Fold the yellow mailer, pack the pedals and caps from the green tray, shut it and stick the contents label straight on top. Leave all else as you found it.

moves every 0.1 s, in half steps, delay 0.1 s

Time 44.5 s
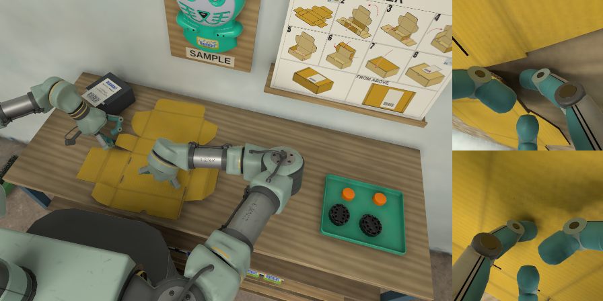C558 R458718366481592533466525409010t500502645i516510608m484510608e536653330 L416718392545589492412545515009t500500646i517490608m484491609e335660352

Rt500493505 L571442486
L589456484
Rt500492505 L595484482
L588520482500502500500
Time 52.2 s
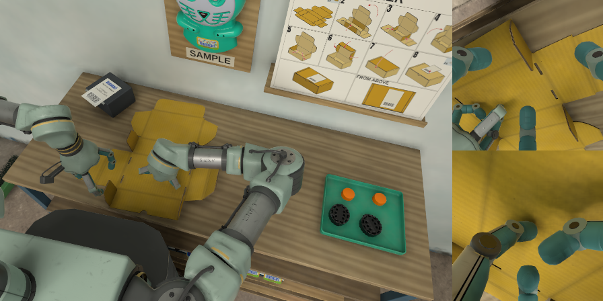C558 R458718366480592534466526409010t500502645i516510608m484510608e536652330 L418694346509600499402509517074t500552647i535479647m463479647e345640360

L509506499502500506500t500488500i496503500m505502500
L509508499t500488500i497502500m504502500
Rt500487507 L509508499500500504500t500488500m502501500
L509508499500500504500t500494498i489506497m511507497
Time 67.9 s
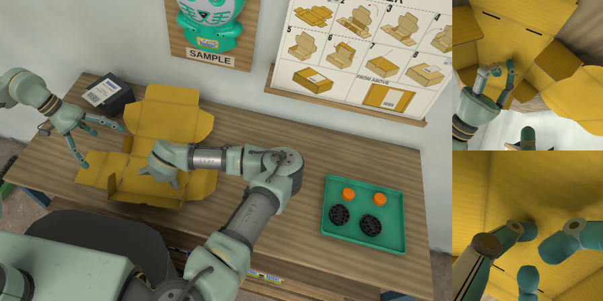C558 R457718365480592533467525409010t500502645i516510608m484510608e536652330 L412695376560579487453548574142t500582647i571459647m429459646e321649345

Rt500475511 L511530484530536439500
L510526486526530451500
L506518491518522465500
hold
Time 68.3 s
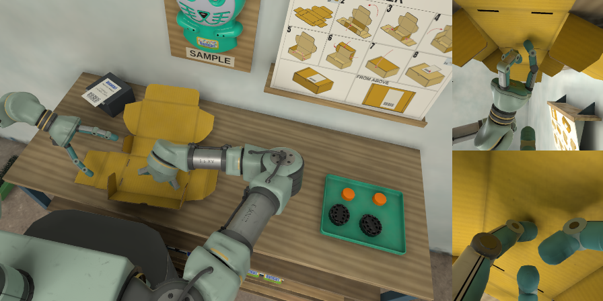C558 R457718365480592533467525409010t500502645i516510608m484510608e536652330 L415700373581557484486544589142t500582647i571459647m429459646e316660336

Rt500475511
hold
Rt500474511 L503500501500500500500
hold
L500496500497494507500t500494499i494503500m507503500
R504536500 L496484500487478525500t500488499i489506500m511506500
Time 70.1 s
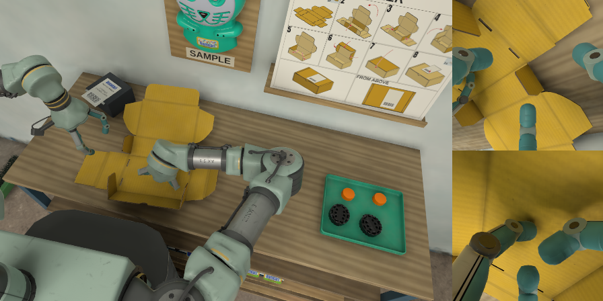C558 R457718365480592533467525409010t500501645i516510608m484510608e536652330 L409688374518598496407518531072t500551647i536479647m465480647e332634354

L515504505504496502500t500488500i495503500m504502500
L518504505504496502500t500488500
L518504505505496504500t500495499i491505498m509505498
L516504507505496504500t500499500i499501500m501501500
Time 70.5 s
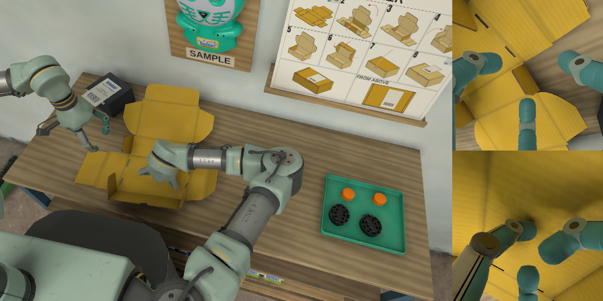C558 R457718365480592533467525409010t500501645i516510608m484510608e536652330 L411688375515599498405515527053t500537647i529483647m471483647e336633356

L516504507t500495499i494504498m506504498
Rt500475510 L516504507506496501500t500497501i503498501m497498501
L516504507504496502500t500498500
L515504505505496504500i504498501
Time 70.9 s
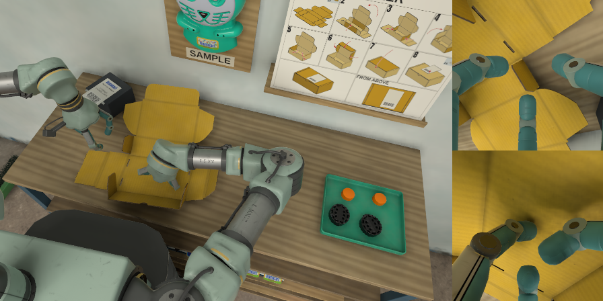C558 R457718365480592533467525409010t500501645i516510608m484510608e536652330 L414689376513599502404512525044t500532646i525485646m475486646e339633358

L516504507505496504500m498499500
Rt500476511 L516504507506496501500
L516504507504496502500
L516504507504496502500
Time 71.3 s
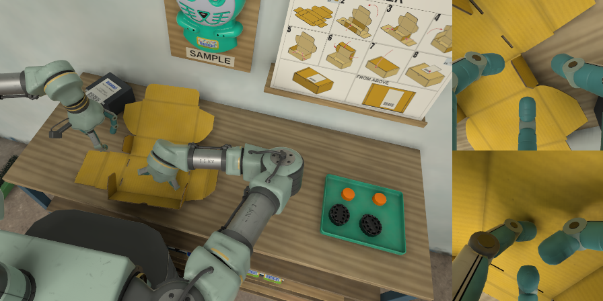C558 R457718365480592533467525409010t500501645i516510608m484510608e536653330 L416690377511599505403510523048t500533646i528484647m473484647e342633359

Rt500476511 L516504507505496504500
L515504505505496504500
L515504505505496504500
L515504505504496502500
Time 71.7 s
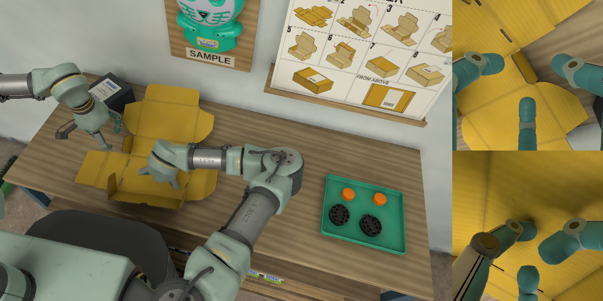C558 R457718365480592533467525409010t500501645i516510608m484510608e536652330 L419691378509599508403507521049t500533646i528484647m472484646e345633360

L516504507504496502500
L516504507504496502500
L516504507504496502500
L516502507504496502500
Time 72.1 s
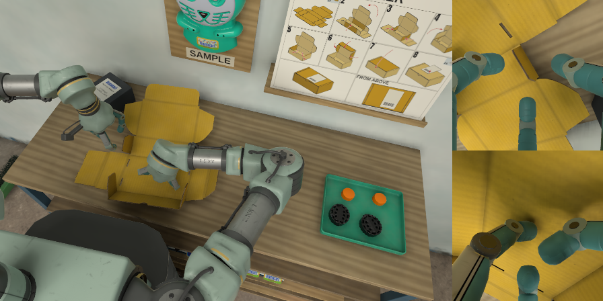C558 R457718365480592533467525409010t500501645i516510608m484510608e536652330 L421692379507599510402505519049t500533646i528484647m472484646e348633362

L514502508507496503500
L516504507505496504500
L515504505505496504500
L516504507504496502500
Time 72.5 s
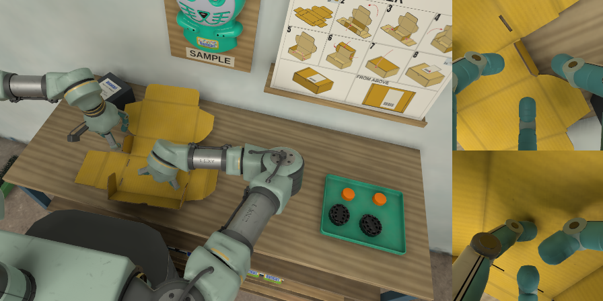C558 R457718365480592533467525409010t500501645i516510608m484510608e536652330 L424692380505599514401502516049t500533646i528484647m472484646e353632363

Rt500476510 L516504507504496502500
L516504507504496502500
L512504504504496502500
hold
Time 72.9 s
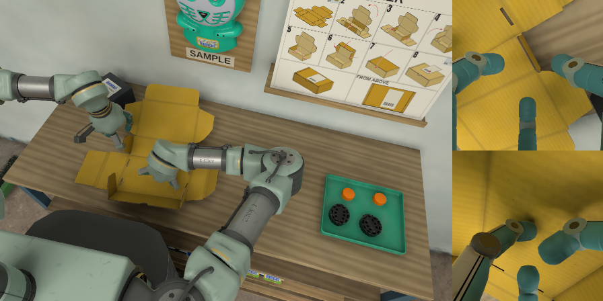C558 R457718365480592533467525409010t500501645i516510608m484510608e536652330 L427693381503599516401501514049t500533646i528484647m472484646e355632364

L504500502
hold
Rt500477511
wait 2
R506536498 L500524500t500494500i494504500m505503500
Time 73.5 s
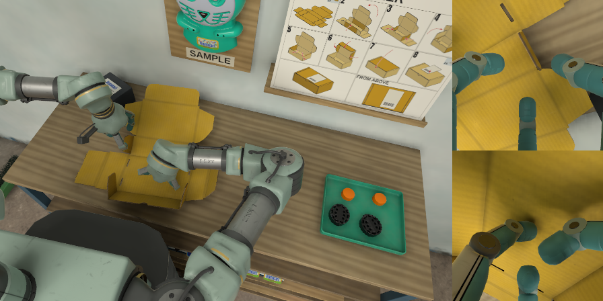C558 R457718365480592533467525409010t500502645i516510608m484510608e536652330 L427693382502598517401500513049t500533646i528484647m472484646e357632364

R506538498 L500550500t500489500i489506500m510506500
L500572500t500489500i489506500m510506500
L501570502t500498500i495502499m504502499
Rt500476511 L501552502t500488495i483509491m516509492
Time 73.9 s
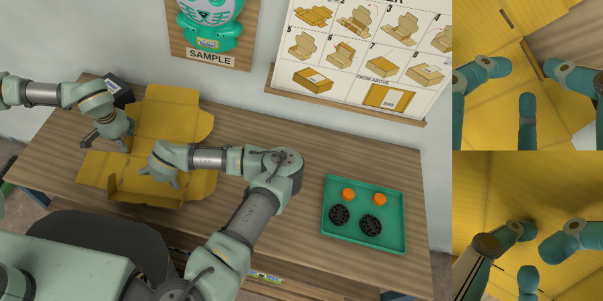C558 R457718365480592533467526409010t500502645i516510608m484510608e536653330 L427700382502599517401500513030t500523646i520489647m480488647e357637365

L503530501t500498499i496502498m503502499
Lt500487495i485509492m515509493
Lt500503503i506497504m495498504
Rt500475510 Lt500497500i497502500m504502499
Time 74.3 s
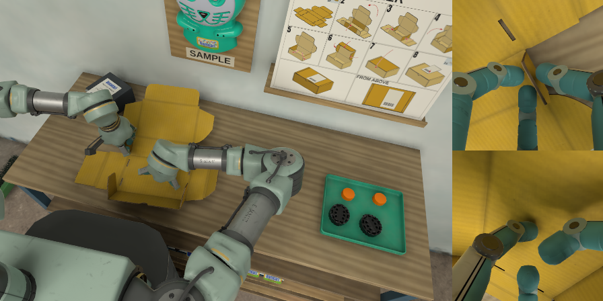C558 R457718365480592533467526409011t500502645i516510608m484510608e536652330 L428707382502598517401500513011t500516644i510494643m489493643e357642364

Rt500474510 Lt500493497i492505496m509505495
Lt500502502i506497503m495497503
Lt500505503
Lt500506503i507496504m497498504
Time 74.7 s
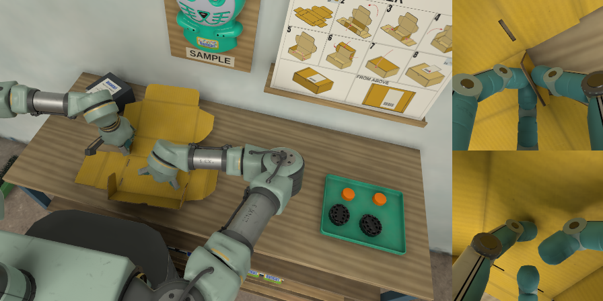C558 R457718365480592533467525409010t500501645i516510608m484510608e536653330 L428707382502598517401500513007t500514645i509495644m491495644e357642364

Li503498502
Lm504502500
Lm504502500
Lm504502500
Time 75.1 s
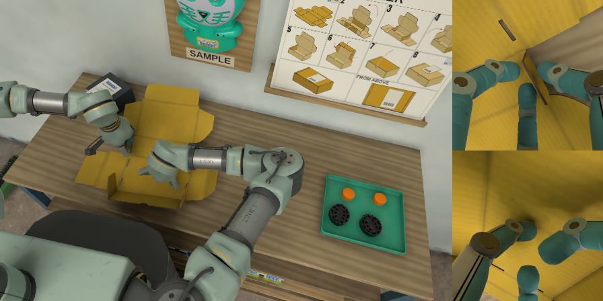C558 R457718365480592533467525409010t500501645i516510608m484510608e536653330 L428707382502598517401500513016t500519647i515492647m490494646e357642364

Lm504503500
Lm504503500
Rt500476511 Lm504503500
Lt500491496i488507494m510506494
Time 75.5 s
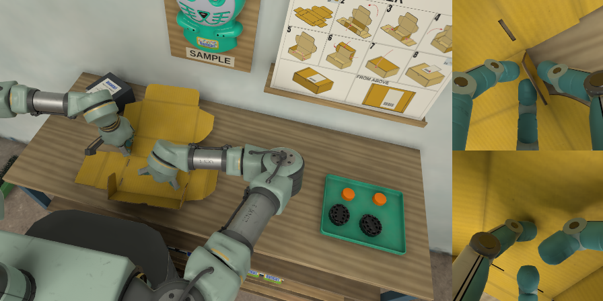C558 R457718365480592533467525409010t500501645i516510608m484510608e536653330 L428707382502598517401500513012t500519647i515491647m494497647e357642364

Lt500499500i499501500m501500500
Lt500496501i497502501m500500501
Lt500503501i498501502
Li496502500
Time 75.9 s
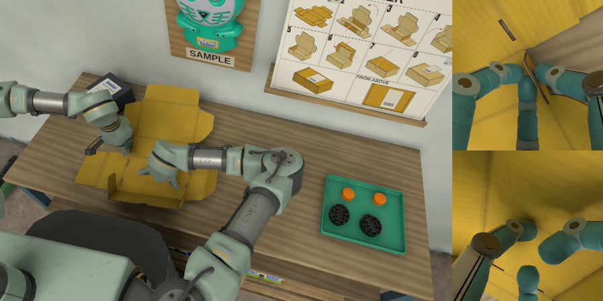C558 R457718365480592533467525409010t500502645i516510608m484510608e536653330 L428707382502598517401500513006t500516647i512494647m497498646e357642364

Li494503500
Li494503499
Li494503499
Lt500487495i484509489m516508489
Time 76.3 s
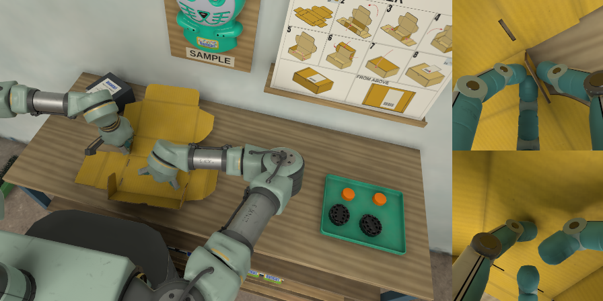C558 R457718365480592533467525409010t500502645i516510608m484510608e536653330 L428707382502598517401500513006t500518646i508495648m495499647e357642364

Lt500499500i498501499m502499499
Lt500498499i493503497m507501497
Lt500487493i479511485m521510485
Lt500476485i467518470m532517470
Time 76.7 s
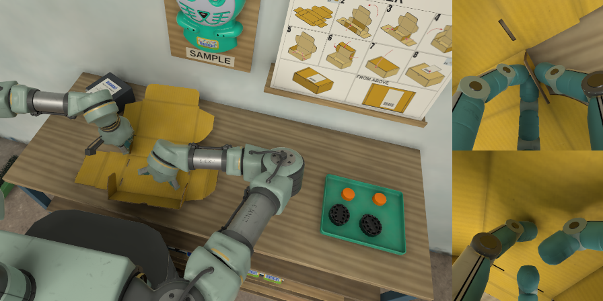C558 R457718365480592533467525409010t500502645i516510608m484510608e536653330 L428707382502598517401500513003t500516646i507497648m495499647e357642364

Lt500472482i463520463m536519463
L500502496m536519463
L499508477503498501500t500475483
Rt500475511 L498516459507498500500
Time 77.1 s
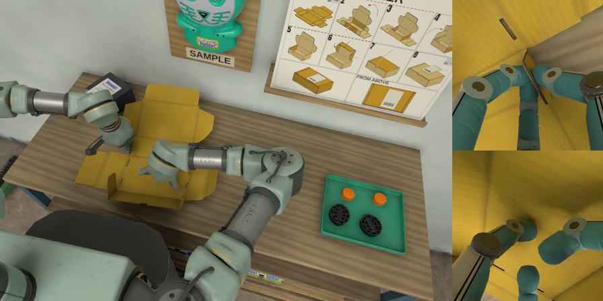C558 R457718365480592533467525409010t500502645i516510608m484510608e536653330 L428707381503598518401501514000t500513645i505499646m496499647e357642364

L496526446507498500500
L492536446507500500500
L491548451506500501500
L492552460506500501500
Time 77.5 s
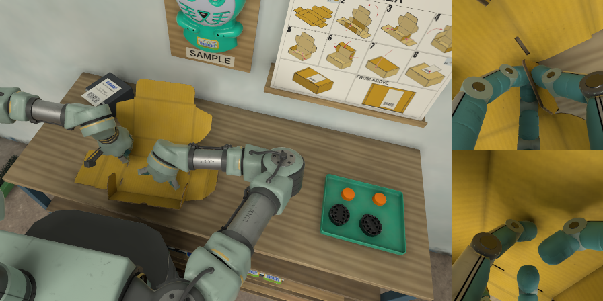C558 R457718365480592533467525409010t500501645i516510608m484510608e536653330 L428710374504597523401501513000t500512644i505499646m496499646e357644364

L495544473
L495530484501498502500
hold
Rt500475510 L496510498
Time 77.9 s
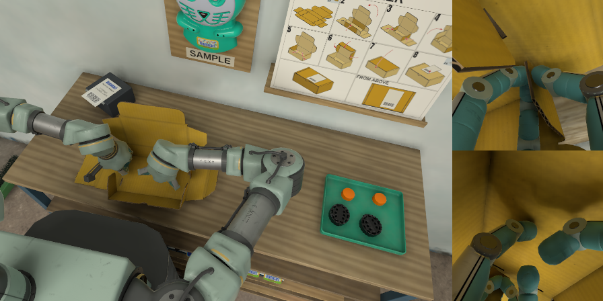C558 R457718365480592533467525409010t500502645i516510608m484510608e536653330 L427716369504596527401500513000t500512644i505499646m496499646e357649364

hold
hold
hold
L498500501t500484490i474513479m526514478e501492502
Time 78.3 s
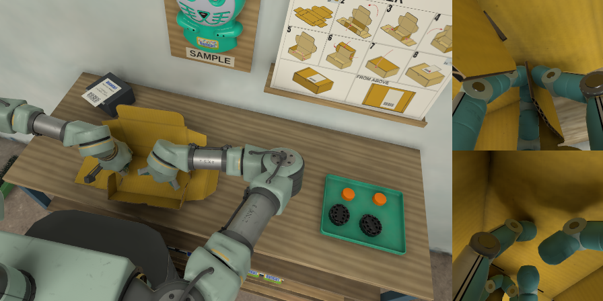C558 R457718365480592533467525409010t500501645i516510608m484510608e536653330 L427716369504596527401500513000t500512644i505499646m496499646e357649364

Rt500476511 L499490506t500496498i493504496m507504496
L499482510t500501500i501500500m499500500
L500474512t500502500i502499500m498499500
Rt500477511 L500458512t500503500i502499499m497499500
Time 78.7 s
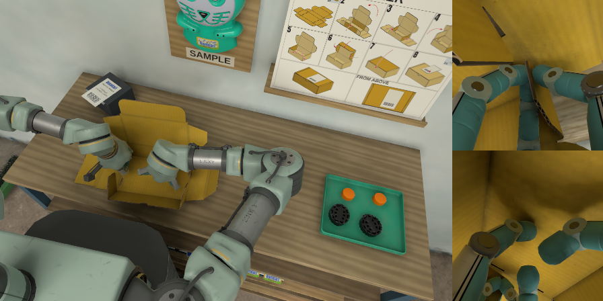C558 R457718365480592533467525409010t500501644i516510608m484510608e536653330 L427714370503596526401500513002t500514644i507498647m495498647e357646364

L501438509t500505500i505497499m495497499
L501420509t500517501i515490499m481488498
L496418509496504498500t500524502i522486500m476485499
Rt500476511 L470430512484518489500t500528502i525484501m473483500
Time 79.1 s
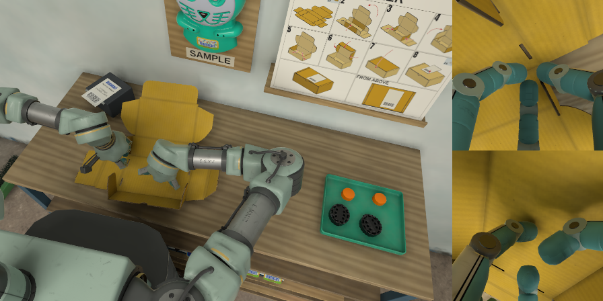C558 R457718365480592533467525409010t500502645i516510608m484510608e536653330 L427705371503597526401500513015t500521645i512495646m489495646e357641364

L439448515467534478500t500528501i526484501m475485501
L412460518455548469500t500528500i525485500m476486500
L406466516454552465500t500528500i525485500m476486500
L425476509470554460500t500526500i525485500m476486500
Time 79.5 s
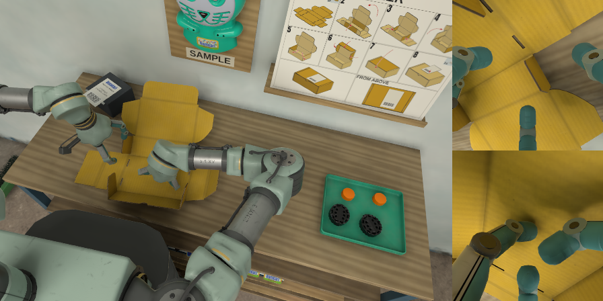C558 R457718365480592533467525409010t500502645i516510608m484510608e536653330 L419695373516598509405513528086t500557647i542476647m458476647e341637359

L452490499487552454500t500516500i521487500m479487500
L482510490509548447500i513492499
L499522484526544444500t500502499i506497499
L509530480534542441500
